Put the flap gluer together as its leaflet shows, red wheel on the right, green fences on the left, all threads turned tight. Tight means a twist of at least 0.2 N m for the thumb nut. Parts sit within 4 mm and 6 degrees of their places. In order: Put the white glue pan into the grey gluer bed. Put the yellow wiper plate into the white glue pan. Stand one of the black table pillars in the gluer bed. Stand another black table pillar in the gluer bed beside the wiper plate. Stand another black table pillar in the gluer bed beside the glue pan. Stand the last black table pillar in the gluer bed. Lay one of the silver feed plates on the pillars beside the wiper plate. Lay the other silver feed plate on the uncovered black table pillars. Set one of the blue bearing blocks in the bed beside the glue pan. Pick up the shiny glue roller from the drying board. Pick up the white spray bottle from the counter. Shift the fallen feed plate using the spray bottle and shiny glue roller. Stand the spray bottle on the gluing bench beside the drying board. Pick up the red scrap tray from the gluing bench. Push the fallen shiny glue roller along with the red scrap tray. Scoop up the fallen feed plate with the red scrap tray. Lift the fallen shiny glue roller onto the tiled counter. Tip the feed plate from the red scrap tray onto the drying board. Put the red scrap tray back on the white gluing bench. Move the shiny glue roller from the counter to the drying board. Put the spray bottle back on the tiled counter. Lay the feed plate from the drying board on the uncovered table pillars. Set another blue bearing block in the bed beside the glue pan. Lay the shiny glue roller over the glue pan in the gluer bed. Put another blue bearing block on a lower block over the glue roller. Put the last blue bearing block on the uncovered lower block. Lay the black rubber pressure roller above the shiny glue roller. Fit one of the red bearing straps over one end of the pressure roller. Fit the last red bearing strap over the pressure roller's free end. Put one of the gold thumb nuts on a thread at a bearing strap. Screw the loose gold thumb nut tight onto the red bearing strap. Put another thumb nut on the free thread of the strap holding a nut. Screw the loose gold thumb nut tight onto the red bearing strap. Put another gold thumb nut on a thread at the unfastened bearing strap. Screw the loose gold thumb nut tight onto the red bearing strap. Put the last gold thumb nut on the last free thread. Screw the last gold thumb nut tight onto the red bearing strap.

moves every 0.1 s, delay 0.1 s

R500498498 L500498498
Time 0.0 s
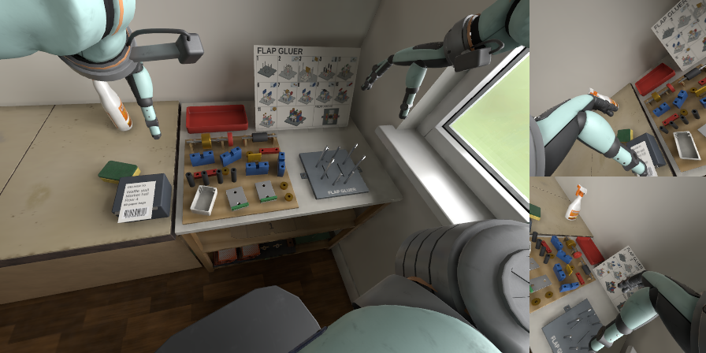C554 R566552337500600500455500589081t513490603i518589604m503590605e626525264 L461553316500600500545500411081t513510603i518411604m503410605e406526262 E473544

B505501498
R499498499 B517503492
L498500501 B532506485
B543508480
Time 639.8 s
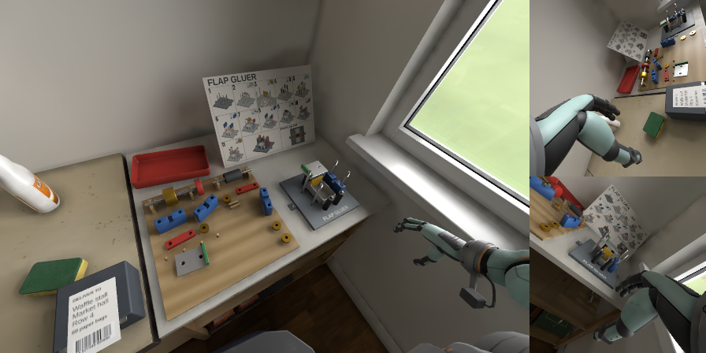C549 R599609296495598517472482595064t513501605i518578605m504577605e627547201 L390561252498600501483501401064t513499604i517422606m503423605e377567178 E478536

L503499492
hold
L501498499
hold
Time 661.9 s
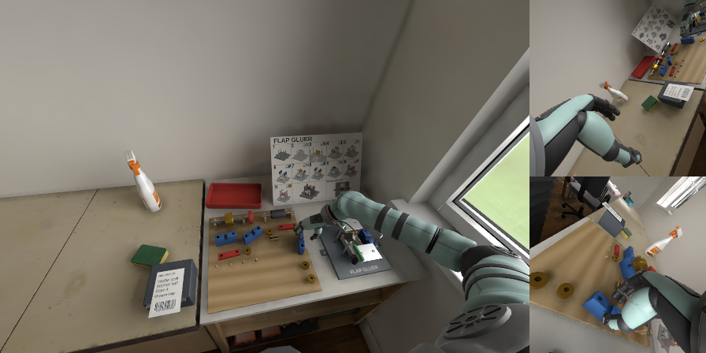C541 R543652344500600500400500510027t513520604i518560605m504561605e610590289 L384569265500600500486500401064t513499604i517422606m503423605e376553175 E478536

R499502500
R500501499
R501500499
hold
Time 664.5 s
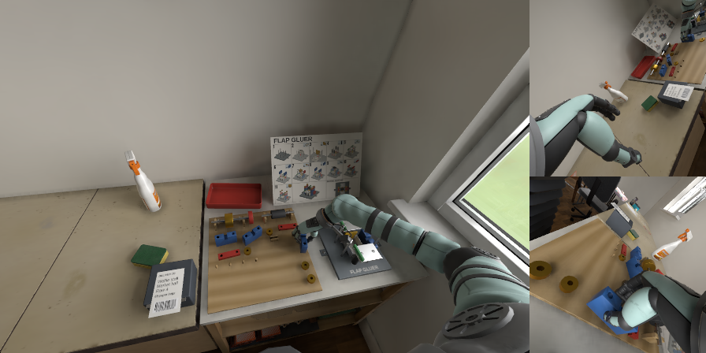C541 R543656344500600500400500504015t513525604i517552605m503553605e607593290 L384569265500600500486500401064t513499604i517422606m503423605e376553175 E478536

R533463495500494500500
R539460496500493500500
R542460496500492500500
R542462495499491500500
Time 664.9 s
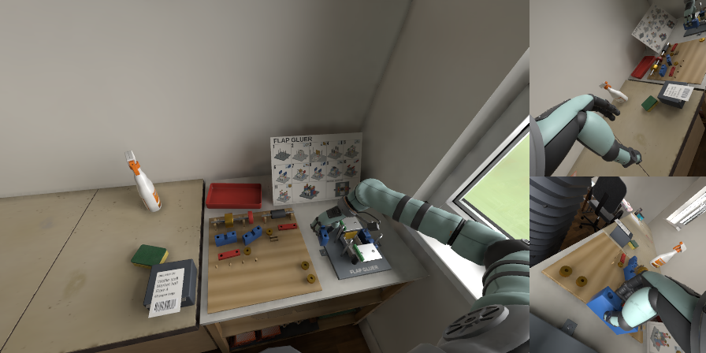C541 R558640343500600501400500495015t513525604i517552605m503553605e617581287 L384569265500600500486500401064t513499604i517422606m503423605e376553175 E478536

R540468495499492500500
R535476496500493500500
R525489497500495500500
R515500498499497500500
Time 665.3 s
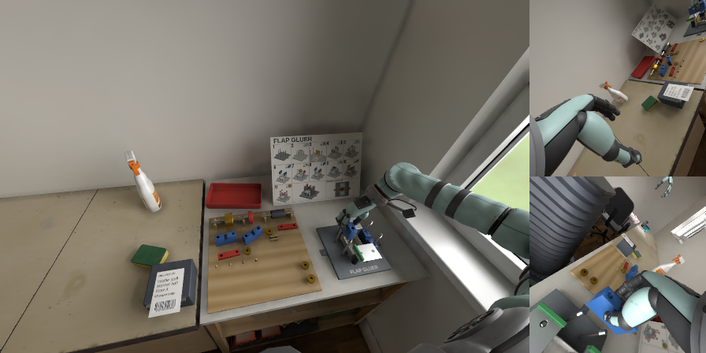C541 R574629341500600501401500483015t513525604i517552605m503553605e623568283 L384569265500600500486500401064t513499604i517422606m503423605e376553175 E478536

R507502499
R502500499
hold
hold
hold
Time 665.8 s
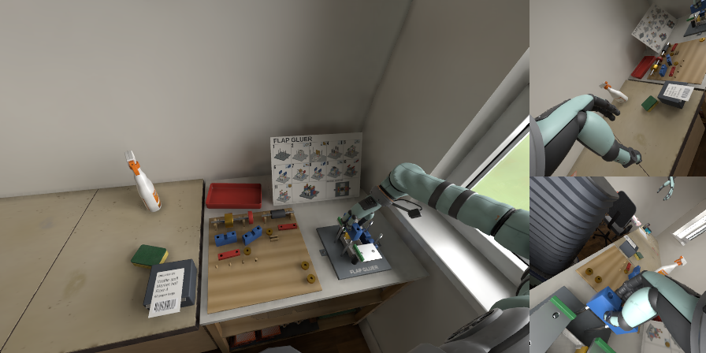C541 R577630341500600500402500482015t512525604i517552605m503553605e623568283 L384569265500600500486500401064t513499604i517422606m503423605e376553175 E478536

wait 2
R500500499501500501500
R499502499
R499503499501500501500
R500504499
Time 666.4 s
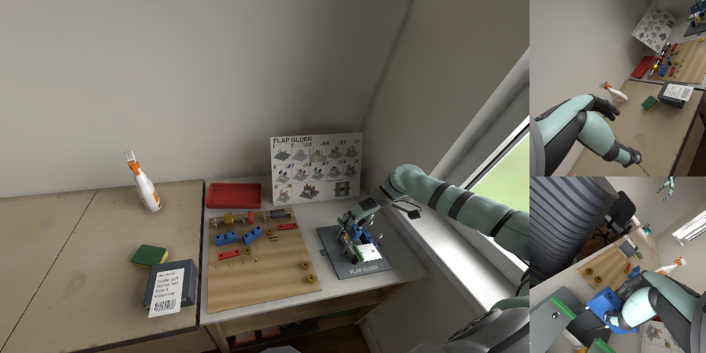C541 R576631341499600500402499482015t512525604i517552605m503553605e623569282 L384569265500600500486500401064t513499604i517422606m503423605e376553175 E478536

R500504499
R500503499
R500504499
R500504499
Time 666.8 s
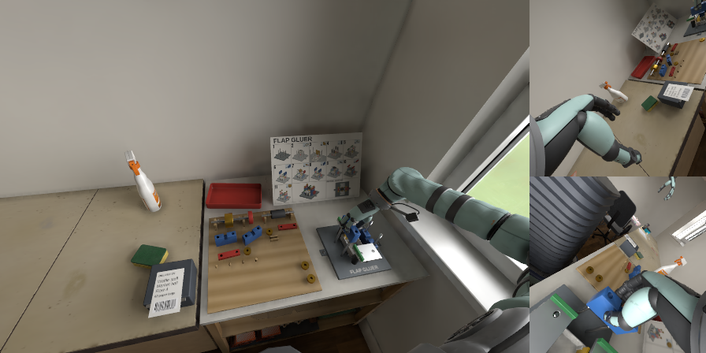C541 R576633341498600501402499482015t512525604i517552605m503553605e623571282 L384569265500600500486500401064t513499604i517422606m503423605e376553175 E478536

hold
R500499499
hold
hold
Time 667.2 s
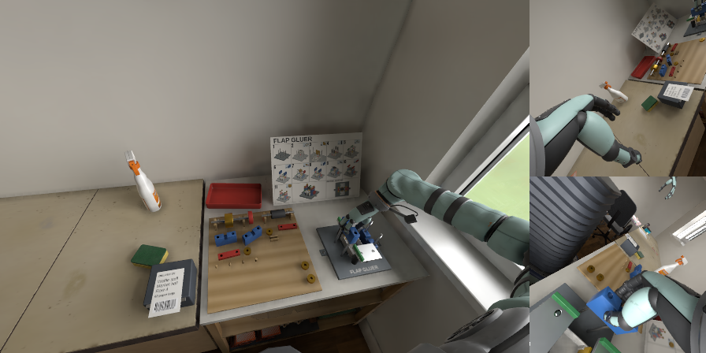C541 R576635341498600501402499482015t512525604i517552605m503553605e623572282 L384569265500600500486500401064t513499604i517422606m503423605e376553175 E478536

R500505499
R500513499
R500518499
R500520499
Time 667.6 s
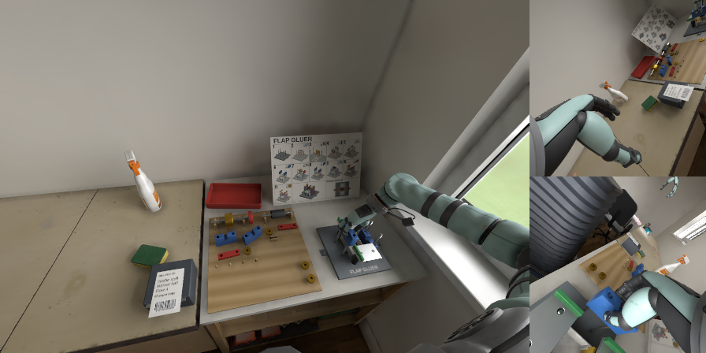C541 R576639341498600501402498482015t512525604i517552605m503553605e622574282 L384569265500600500486500401064t513499604i517422606m503423605e376553175 E478536

R501521499
R500521499
R500521499
R500521498
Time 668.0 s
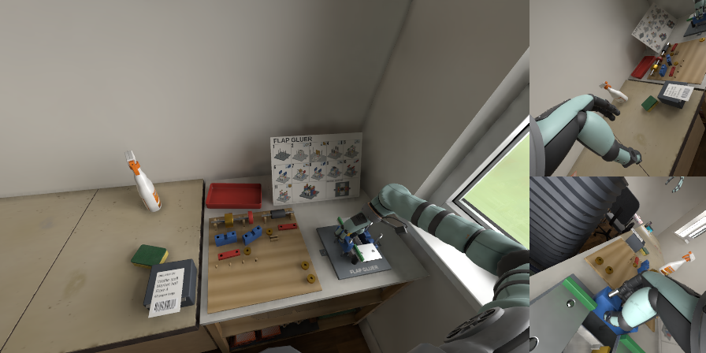C541 R576650341498600501402498482015t513525604i517552605m503553605e619581282 L384569265500600500486500401064t513499604i517422606m503423605e376553175 E478536

R500520499
R500517499
R500511499
R500506499
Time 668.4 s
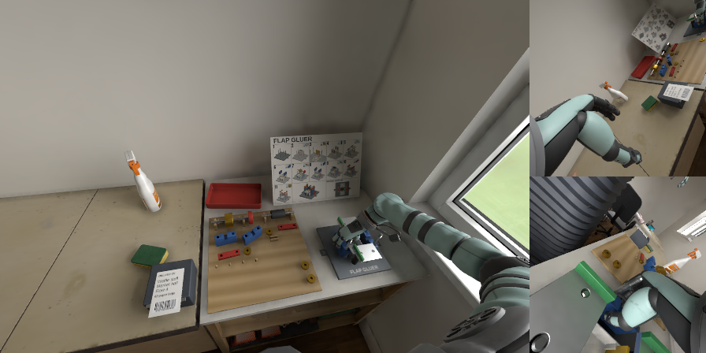C541 R576659341498600501402498482015t512525604i517552605m503553605e616588283 L384569265500600500486500401064t513499604i517422606m503423605e376553175 E478536

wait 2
R501499499t500513496i500491497m500495498
Rt500504499i500497499m500498499
R500499499t500499500i500501500m500501500
Rt500499500
Rt500499500i500502500m500502500
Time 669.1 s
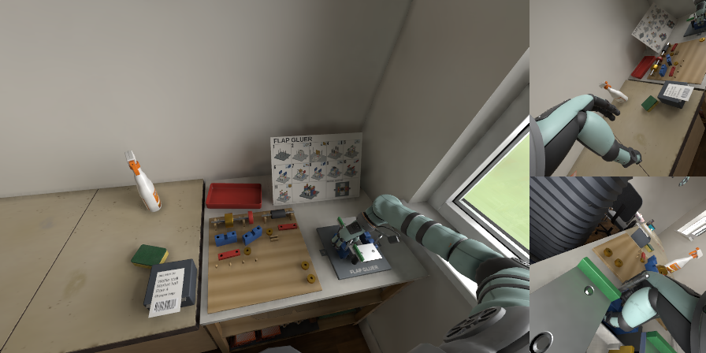C541 R576660341499600501402499482018t512523604i517553605m503553605e615589283 L384569265500600500486500401064t513499604i517422606m503423605e376553175 E478536

Rt500498500i500503500m500503500
Rt500496500i500504500m500504500
hold
Rt500499500i500503500m500503500
hold
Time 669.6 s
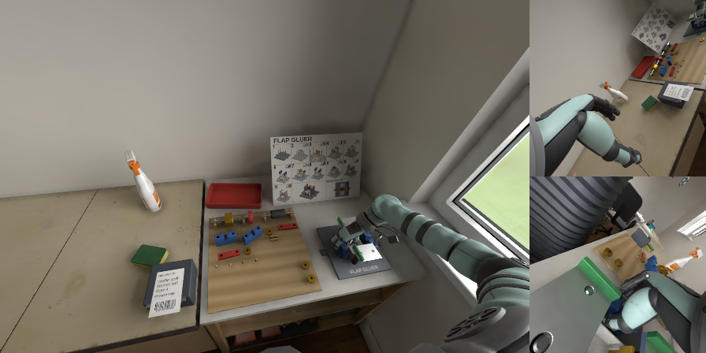C541 R576660341499600501402499482025t512520604i517557605m503557605e615589283 L384569265500600500486500401064t513499604i517422606m503423605e376553175 E478536

R500497499t501500500
R500490499
R501481499
R500469499
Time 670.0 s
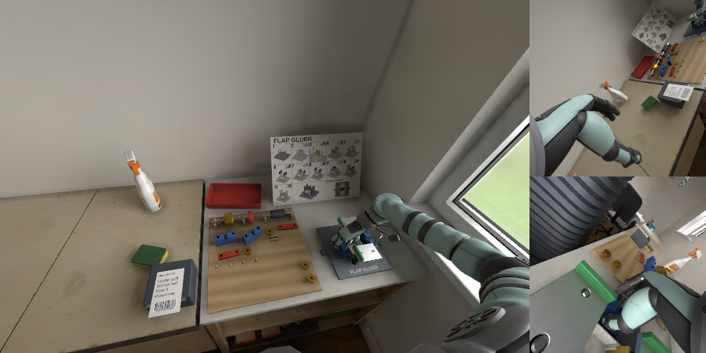C541 R576658341499600501402499482027t513520604i518559605m503559605e616588283 L384569265500600500486500401064t513499604i517422606m503423605e376553175 E478536

R497460501t500497500i500503500m500503500
R483463504501500500500t500491500i500509500m500509500
R467472507502500500500m500508500
R453483510503500501500
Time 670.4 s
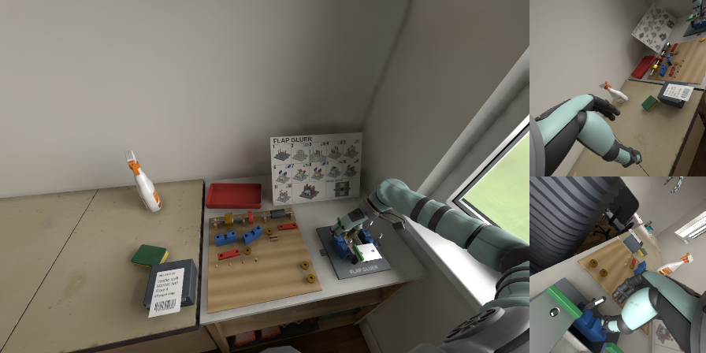C541 R571643342499600502402500482036t513515604i518564605m503564605e619580283 L384569265500600500486500401064t513499604i517422606m503423605e376553175 E478536

R444492512504500501500
R441498514505500501500
R440502514505500502500
R440503513504500502500
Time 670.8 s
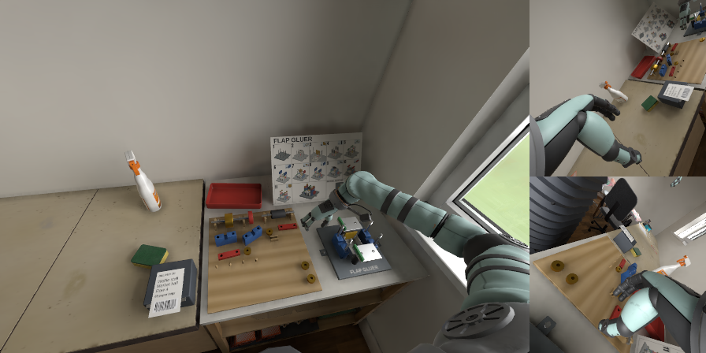C541 R546640348498600508402500482044t513511604i518567605m503568605e612584292 L384569265500600500486500401064t513499604i517422606m503423605e376553175 E478536

R440503513504500501500
R440504513505500501500
R440504513505500501500
R440504513505500501500
